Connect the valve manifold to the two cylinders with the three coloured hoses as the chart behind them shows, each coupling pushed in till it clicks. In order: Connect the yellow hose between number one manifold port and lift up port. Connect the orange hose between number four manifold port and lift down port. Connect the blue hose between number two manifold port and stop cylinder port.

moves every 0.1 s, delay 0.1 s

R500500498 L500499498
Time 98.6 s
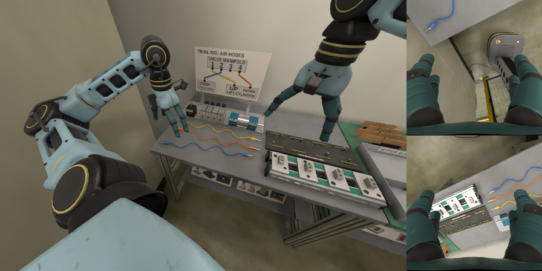C545 R557551315500600500429500570112t519434631i519566631m481566631r481434631e567513241 L470577344500600500571500430112t519566631i519434631m481434631r481566631e408555315 E544544

B502500503
B508499510
B516497521
B524496531
B531495541
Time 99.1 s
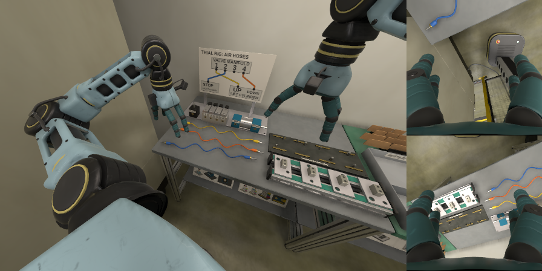C544 R558551316500600500429500570112t519434631i519566631m481566631r481434631e567514240 L470577344500600500571500430112t519566631i519434631m481434631r481566631e409555316 E544544

R502500500 B538495550
B544494558
B549494565
B553493570
B557493574
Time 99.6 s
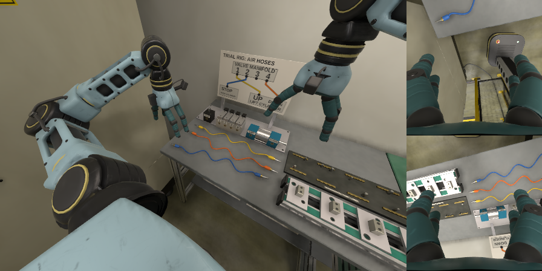C544 R558551316500600500429500570112t519434631i519566631m481566631r481434631e565514238 L470577344500600500571500430112t519566631i519434631m481434631r481566631e408555316 E544544

B559493577
B559494578
B558494577
B557493575
B555493572
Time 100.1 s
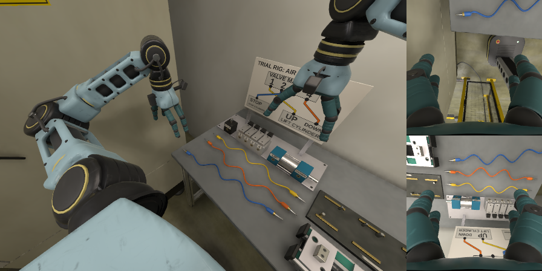C545 R557551315500600500429500570112t519434631i519566631m481566631r481434631e566514241 L469577344500600500571500430112t519566631i519434631m481434631r481566631e407555315 E544544

B551494567
B546494561
B540494553
B534495545
B527496535
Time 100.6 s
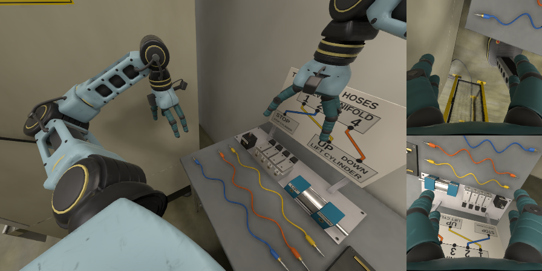C545 R557551315500600500429500570112t519434631i519566631m481566631r481434631e566513240 L469577344500600500571500430112t519566631i519434631m481434631r481566631e407555314 E544544

B519497525
B511498515
hold
hold
hold
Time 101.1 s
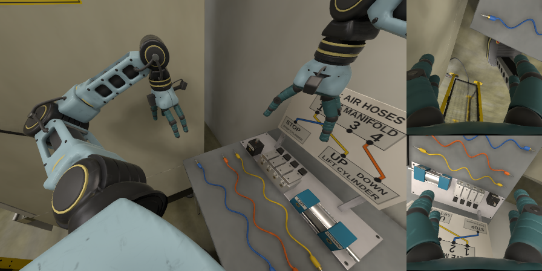C545 R557551315500600500429500570112t519434631i519566631m481566631r481434631e567513240 L469576343500600500571500430112t519566631i519434631m481434631r481566631e407555314 E544544

hold
hold
hold
E487503
E460508
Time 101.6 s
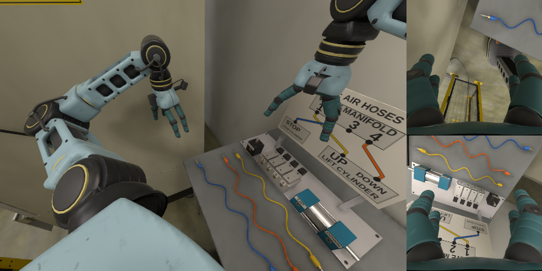C545 R557551316500600500428500569112t519434631i519566631m481566631r481434631e567513241 L469577344500600500572500430112t519566631i519434631m481434631r481566631e407555314 E544545

E425515
E394522
E376526
E374526
E389523
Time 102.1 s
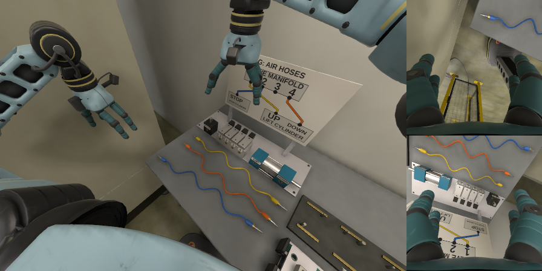C550 R513549333500600500405500531112t519434631i519566631m481566631r481434631e554511271 L421574320500600500595500468112t519566631i519434631m481434631r481566631e378553267 E518550

E420517
hold
hold
hold
hold
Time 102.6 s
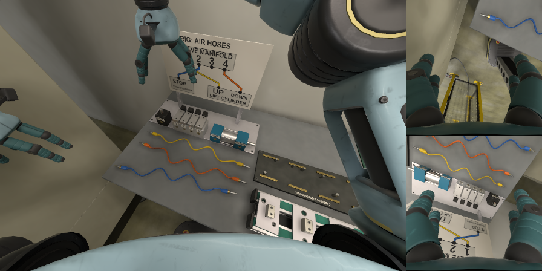C554 R476547333500600500400500497112t519434631i519566631m481566631r481434631e536510288 L395573290500600500600500502112t519566631i519434631m481434631r481566631e372551225 E498554

hold
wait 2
R504502498500502500500t500511500i500490500m500490500r500510500 L515502505507494487500t500489500i500511500m500511500r500489500e502511493
R506505497500504500500t500512500i500488500m500488500r500512500 L529505512515487474500t500488500i500512500m500512500r500488500e505523485
R509509496500507500500t500511500i500489500m500489500r500511500 L541501519520480461500t500489500i500512500m500512500r500489500e508533476
R511512495500509500500t500510499i500490499m500490499r500510499 L545494522521476455500t500489499i500511499m500511499r500490499e512540474
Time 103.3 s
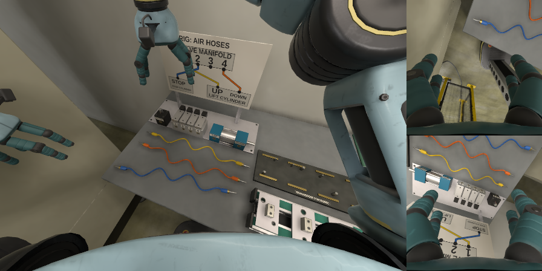C554 R477549333500600500400500500096t519444631i519557632m481557632r481443632e539509288 L401574293518598510598481511097t519556631i519443632m481443632r481557632e374558220 E498554

R515515495500512500500t500511500i500489500m500489500r500511500 L543485524519474450500t500489500i500511500m500511500r500489500
R517519494500514500500t500511500i500489500m500489500r500511500 L539478525516474448500t500489500i500511500m500511500r500489500
R519522494500516501500t500512500i500488500m500488500r500512500 L532473524511474446500t500488500i500512500m500512500r500488500
R520523493500517501500t500512500i500489500m500489500r500511500 L526470523507475445500t500488500i500512500m500512500r500488500
R521524493500518500500t500511500i500489500m500489500r500511500 L519471522501476444500t500488500i500511500m500511500r500489500e520531483
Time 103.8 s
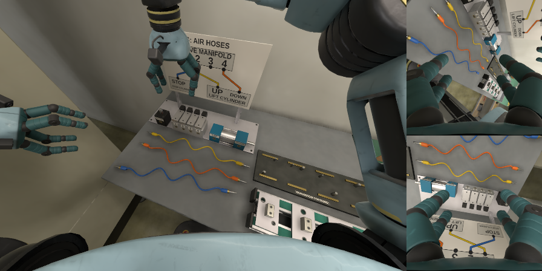C554 R483557331500600500402500520066t519460631i519542631m481542631r481458631e550507290 L419566305567557548548418530066t519540631i519458631m481458631r481542631e381574211 E498554

R521524492500518500500t500512500i500489500m500488500r500511500 L514473521496479444500t500488500i500512500m500512500r500488500e518526486
R521524493499519500500t500505500i500488500m500488500r500512500e519496498 L510478521491482443500t500495500i500512500m500512500r500488500e516521490
R521524493499518500500t500505500i500494500m500495500r500506500 L508483521487486443500t500495500i500505500m500505500r500495500
R522524493499518500500t500504500i500494500m500494500r500506500 L507489522483490443500t500497500i500505500m500505500r500495500
R521524493500518500500t500504499i500495499m500494499r500505499 L507494523479493444500t500495499i500505499m500505499r500495499
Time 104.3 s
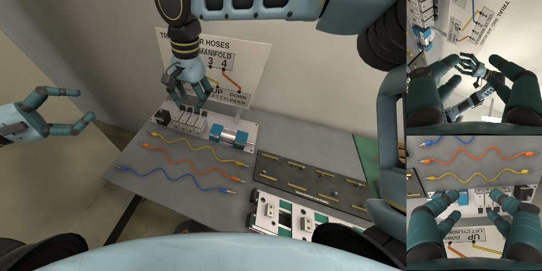C554 R492568328500600500412500547041t519472631i519529632m481529632r481471632e559506290 L425555315575501566462418543040t519528631i519472631m481472631r481529631e387583208 E498554

R521524493500518500500t500512497i500482495m500482495r500518495 L509499524475497446500t500489497i500517495m500517495r500483495
R521524493500518500500t500505499i500492498m500493498r500508498 L511504524472500447500t500496499i500506499m500506499r500494499
R521524493500518500500t500499501i500501501m500502501r500499501 L514507525470503448500t500502501i500498501m500498501r500501501
R521524493500519500500m500508502e512498497 L516510526468505450500r500507502
R521524493500519500500i500507502r500493502 L517511527466507451500
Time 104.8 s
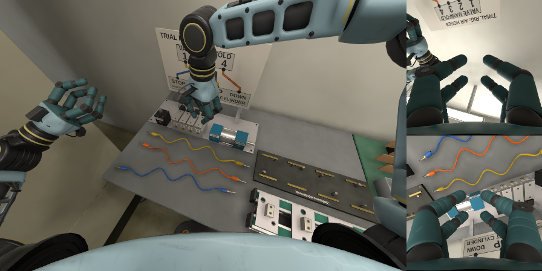C554 R500578326500600500426500568022t519480630i519518629m481519629r481482629e565506289 L428554325563474573422483561024t519521630i519481630m481481630r481520630e388586211 E498554

R521524493500518500500t500498500e513502499 L517511528465508452500
R521524493500518500500m500501500e516508503 L518511529463508454500i500499500m500499500
R521525493499518500500 L518512530461507455500
R521525493499518500500 L516512531459506457500
R521525493500518500500e513507501 L513511531457505458500
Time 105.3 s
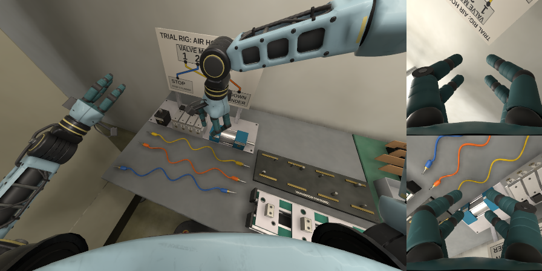C554 R510591323500600500451500587034t519475631i519525631m481525631r481475631e573507289 L436559340551476582454574550034t519525631i519475631m481475631r481525631e381583225 E498554

R521524493500518500500e516511503 L509510531456502460500
R521524493500518500500e518514504 L506510530454500462500
R521524493500518500500e519516505 L500513530451496466500e485451539
R520524493500518500500e519518505 L494518528448493471500e492463538
R519523493500518500500e519519504 L492529524446492479500e503487540
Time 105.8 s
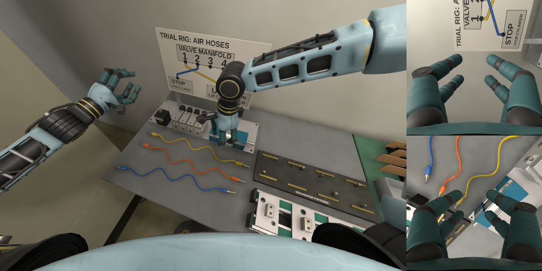C554 R518601320500600500475500597034t519475631i519525631m481525631r481475631e579511290 L439564353547503588505600494034t519525631i519475631m481475631r481525631e375569239 E498554

R518523493500519500500e518519503 L498541518446495487500
R518522494500519500500e517520503 L507551511451501498500
R517521495500518500500e517520502 L512557506458506506500
R518523494500517500500e517522502 L515560500465509514500
R518525493500515500500e518524501 L514561496470511518500
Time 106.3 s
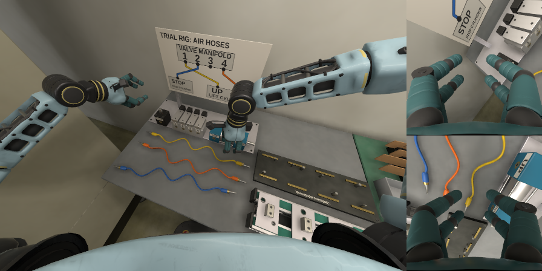C554 R526612318500600500506500600034t519475631i519525631m481525631r481475631e589521291 L439587362545563564520563425034t519525631i519475631m481475631r481525631e383572262 E498554

R518526493500515500500e517526501 L512561492473514523500
R517525494500515500500e516526500 L510561489474516525500
R514522495500515500500e515525499 L506557486475517527500
R511518495500513500500e514523498 L502551485477518528500
R508513496501510500500e511520498 L497541484479518528500
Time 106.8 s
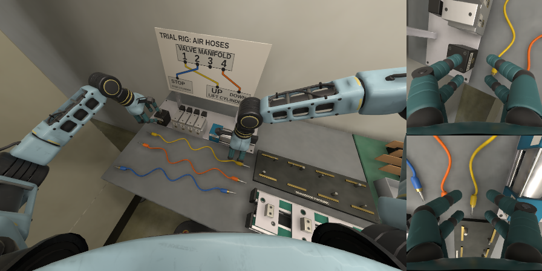C554 R533623315500600500529500596034t519475631i519525631m481525631r481475631e596532290 L442615357526594522483527405034t519525631i519475631m481475631r481525631e396574278 E498554

R506510497501507500500e507515499 L494531485482516526500e528493527
R504505498e504509499 L494518489488510518500
hold
hold
hold
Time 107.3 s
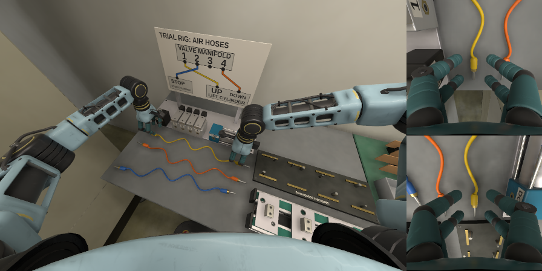C554 R535626315500600500537500593034t519475631i519525631m481525631r481475631e598536289 L440626352500600500462500407034t519525631i519475631m481475631r481525631e403572285 E498554

hold
R500500499
hold
hold
hold
L500499498
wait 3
R501512499t500503499i500494498m500495499r500506498 L502512500t500497499i500505499m500505499r500496499
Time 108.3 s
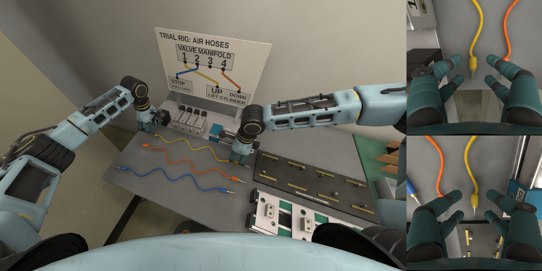C554 R535626315500600500537500593034t519475631i519525631m481525631r481475631e599536289 L440626352500600500463500407034t519525631i519475631m481475631r481525631e403572285 E498554

R502524499t500512497i500481494m500482495r500519494e497516505 L503524500t500488496i500518494m500517494r500483495
R503530500t500505499i500491498m500492498r500509498e498523505 L503530500t500495499i500507499m500506499r500494499
R502527500500500500500t500514495i500479492m500480492r500521492e498523504 L503527501t500488496i500518493m500518493r500482494
R502523499t500496502i500508503m500507503r500492503e496517504 L501522500t500504502i500493502m500493502r500506502
R501518498t500500502i500502503m500502503r500498503e497511503 L501518499t500499502i500499503m500499503r500500503
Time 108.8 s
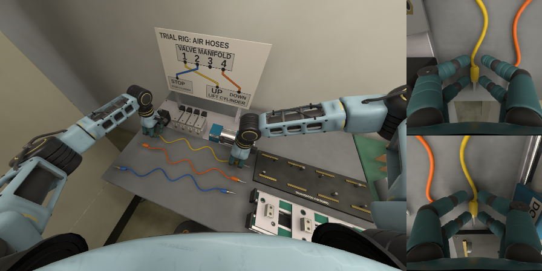C554 R535637315500600500537500593005t519487628i519508626m481509626r481492626e597544291 L441637353500600499463499407009t519514628i519490627m481489627r481511627e406576285 E498554

R500512499t500498504i500505505m500504505r500495505 L500512498t500501503i500497504m500497504r500503504
Rt500502501r500496502 Li500500502m500500502
R500502499t500504500i500497501m500500501r500497501 L500502499t500496500i500504500m500504500r500496500
Rt500505500i500495500m500501500 Lt500495500i500505500m500499500r500499500
Rt500505500i500495500 Lt500495500r500500499
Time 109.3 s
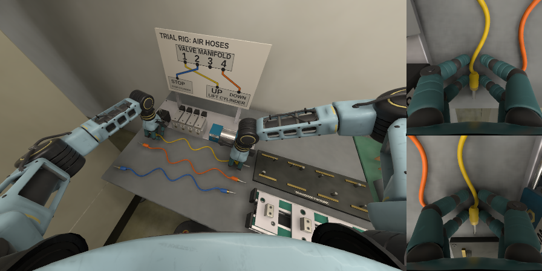C554 R536641315500600500537500593009t519486631i519512631m481515631r481483631e597546292 L441640353500600500463500407010t519514631i519487631m481485631r481515631e407577285 E498554

Rt500505500i500495500 Lt500495500i500504500m500499500r500501500
Rt500505500i500495500 Lt500495500i500505500
Rt500506500i500494500m500501500 Lt500495500
Rt500507499i500493499 Lt500494500i500506500
Rt500508499i500497499 Lt500493499i500507499
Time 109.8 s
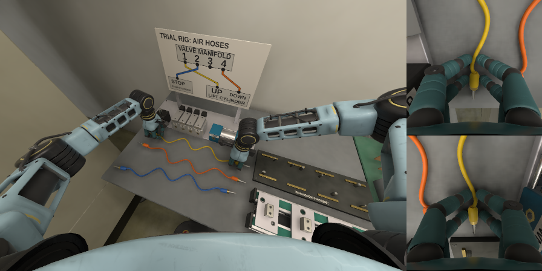C554 R536640315500600501537500593004t519490633i519510633m481516631r481482631e597546292 L441640353500600500463500407004t519510632i519489632m481484631r481516631e407577285 E498554

Rt500509496i500486494m500489496r500511496 Lt500492499i500503499
Rt500522488i500468481m500470485r500530485 Lt500490495i500513494m500510496r500489496
R500502500t500531478i500455463m500458470r500543470 Lt500478488i500532481m500529486r500470485
Rt500534474i500452457m500458466r500543466 Lt500468477i500545463m500541470r500457469
Rt500534475i500453458r500543466 Lt500466475i500547459m500542467r500456465
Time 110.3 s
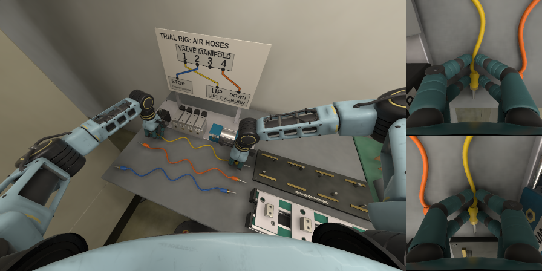C554 R536640315500600500537500593001t519492632i519509632m481510629r481486630e597546292 L441640353500600500463500407002t519508632i519490632m481489630r481513631e407577285 E498554

Rm500460467
Lt500466475
R500499499 L500499499
R498486500 L501487498
R494471500500499500500 L503474496500502500500
R487466500500490500500 L507469491500510500500
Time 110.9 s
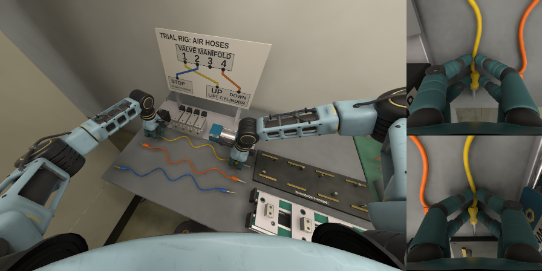C554 R535639315500600500537500593001t519492632i519509632m481510629r481486630e597545292 L441639353500600500463500407001t519507632i519491632m481490629r481513631e406577285 E498554

R481472499500480500500 L511474486500519500500
R477483500500470500500 L511484486500528500500
R476490501500464500500e481493511 L510491488500534500500
R475495502500461500500 L510495488500537499500
R474496502500461500500 L511496487499538499500
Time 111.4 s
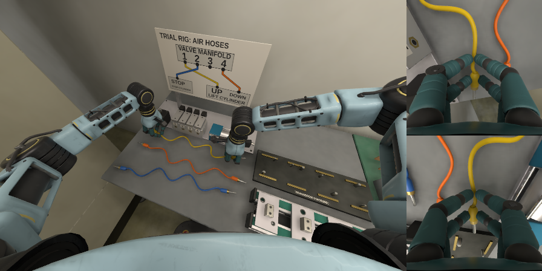C554 R526628316500600500500500600001t519492632i519509632m481510629r481486630e591540295 L445629348500600501432500426000t519507632i519491632m481490629r481513631e402574284 E498554

R473497500500461500500 L512496486499538500500
R473497500500460501500 L513497485500538500500
R473498500500460501500e476502510 L513497485500538500500
R473498501500460501500e477502509 L512498485500538500500
R475498502501461500500i500454459e477501508 L511498487499538500500
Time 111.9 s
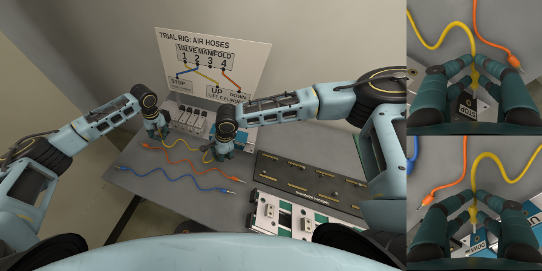C554 R514627316500600500442500581001t519492632i519509632m481510629r481486630e581541300 L451628342500600500403500477000t519507632i519491632m481490629r481513631e401573283 E498554

R477499502501461500500e478503507 L510499488499537500500
R479500502500464500500e480505506 L509499490500535500500
R483503502500469501500e483507505 L509500492500532499500
R489509505500480501500e486509504 L509506496500522499500
R494515509 L510512498
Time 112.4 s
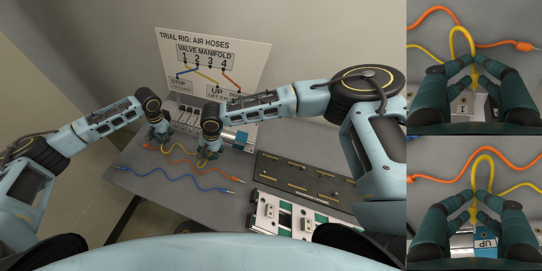C554 R506627318500600499410501543001t519492632i519509632m481510629r481486630e574542302 L454628338500600500404500526000t519507632i519490632m481490629r481513631e401572283 E498554

R498513507 L508511500
R500507504
hold
hold
hold
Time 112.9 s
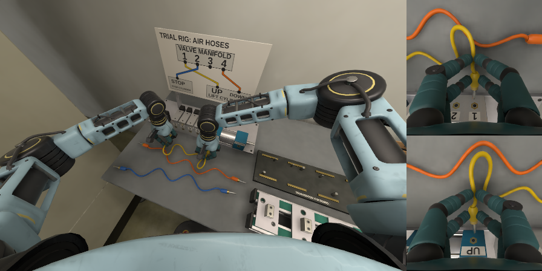C554 R504632320500600500406500535001t519492632i519509632m481510629r481486630e571545302 L457632338500600500407501536001t519507632i519490632m481490629r481513631e403573284 E498554

hold
hold
R503500504499502501500 L503500504499499501500
R505500509498503501500 L505500509499498501500i500547458
R506500512497503501500 L506499512499498501500
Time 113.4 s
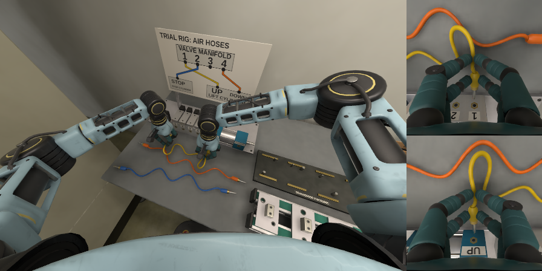C554 R505632322499600498407500537001t519492632i519509632m481510629r481486630e572545303 L458632339500600499406500534001t519506631i519490632m481490629r481513631e405574285 E498554

R506499513497503501500 L506499512
R505499511 L505499510
R504499509 L504500509500500500500
R503500509 L504499508
R504500509 L504499509
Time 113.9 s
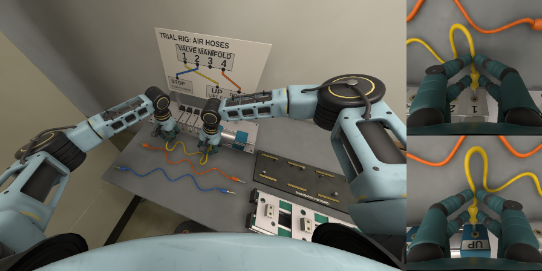C554 R506632326498600495408500539001t519492632i519509632m481510629r481486630e573547302 L460632344500600498406500533000t519506631i519490632m481490629r481513631e408573288 E498554

R505500513 L505500511t499468476
R507500517 L506501513
R509501521 L506501514
R511502524 L507501516
R510503522 L508501518
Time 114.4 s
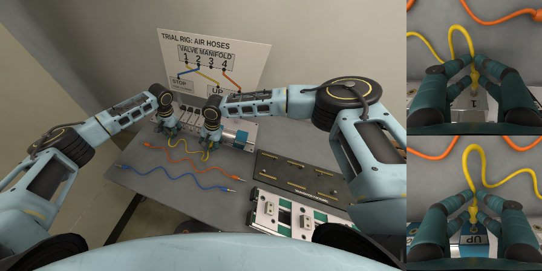C554 R508631332498600496408500539001t519492632i519509632m481509629r481487630e573548305 L462631350500600498406500534000t519506631i519489632m481490629r481513631e414573293 E498554

R508502517 L508500517
R509501519 L508500517
R509502519 L508501518
R507502516
hold
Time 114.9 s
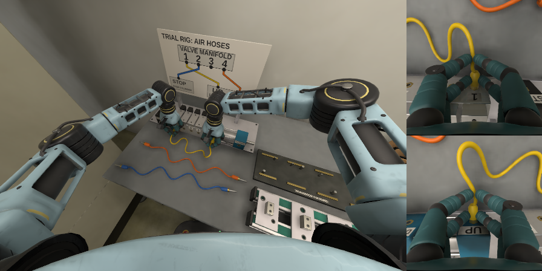C554 R510631337498600495408500539001t519492632i519509632m481509629r481487630e574549306 L463632354499600497406500533000t519506631i519489632m481490629r481513631e420572296 E498554

hold
L506501514
hold
hold
R504501506e501493501 L503500505
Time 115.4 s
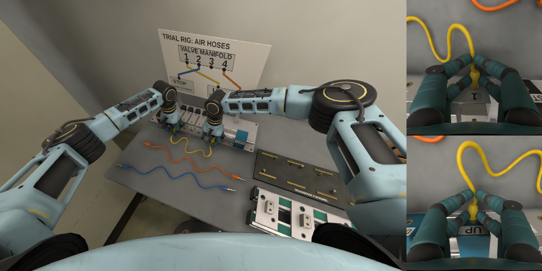C553 R510632338498600495408500539001t519492632i519509632m481509629r481487630e574550307 L464632356499600497406500533000t519506631i519489632m481490629r481513631e422572298 E498554

R501500499t499533476i500454460m500461468r500542467 L501500498t499469477i500547459m500539469r500457466
R501500498t499524483i500464473m500470479r500534478 L500500497t499478485i500538472m500531479r500465477
R501500498t499505495i500488492m500491495r500513494 Lt499497496i500514491m500510495r500487494
Rt499491499i500508499m500508501r500496500 Lt499512500i500493498m500492501r500505500
Rt500489500i500512500m500511502r500493501 L502499499t499514501i500490499m500490502r500507501
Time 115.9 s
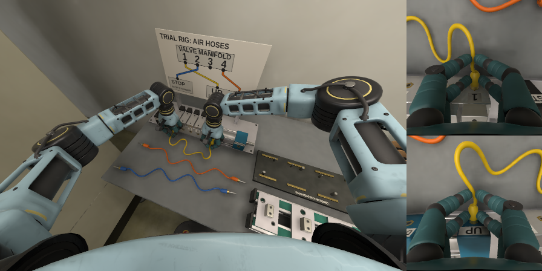C554 R509632334498600496408500539004t519490631i519509631m481511630r481486630e573548303 L462632351499600498406500533003t519507630i519489632m481489629r481514631e416573292 E498554

Rt500488501i500513500m500511502r500492501 Lt499515501i500488499m500489502r500507500
Rt500493500i500509500 Lt500508500i500492500m500493501r500506500
Rt500499500i500503500m500502500r500498500 Lt500501500i500497500m500498500r500502500
R500497497 L499496497
R500486497i500499500r500501500 L499486497i500501500m500501500r500499500
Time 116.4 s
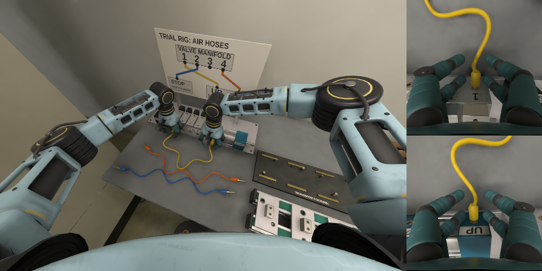C554 R509632333498600496408500539026t519479631i519521631m481521631r481479631e573547302 L462632350500600498406500533026t518521631i519479631m481479631r481521631e415573291 E498554

R501475497500501500500t500496500i500504500m500504500r500496500 L499476497500498500500t500504500i500496500m500496500r500504500
R504471492500507500500 L495472495500493500500e491488501
R507476486500515500500e511483496 L490476492500486500500
R511487478500525499500 L484486490500476501500
R515496474500533499500 L480495489500468500500
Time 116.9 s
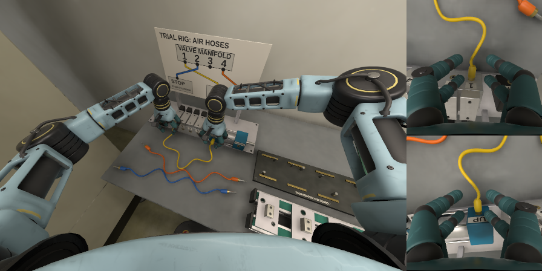C554 R511622329498600497415500553033t519475631i519525631m481525631r481476631e578541301 L459621348500600499402500519034t518525631i519475631m481476631r481525631e410569290 E498554

R517503470500537499500 L477503488500464500500
R518505470500538499500 L477505488500463500500
R518506469500538499500 L477506487500462501500
R518506469499539499500e516495492 L476506487500462501500
R518506469500539499500 L476506486500462500500
